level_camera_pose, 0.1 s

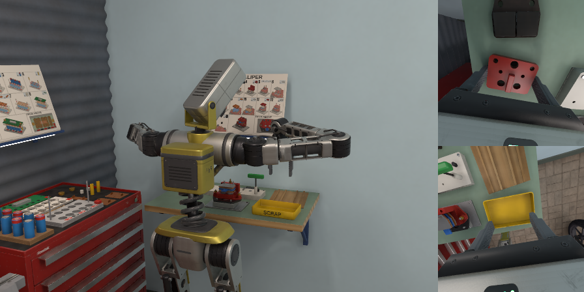R 258 470 1743, 5 99 13, 93 1 -38, 76. L -172 633 2117, 0 100 0, 88 0 -48, 91. Base. Camera 651, 0 20 98, 100 1 0
R564618686505599513593501462076 L457658779500600500588500452091 B500500500

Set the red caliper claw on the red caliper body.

R564617686 L460654775501600501588500453081
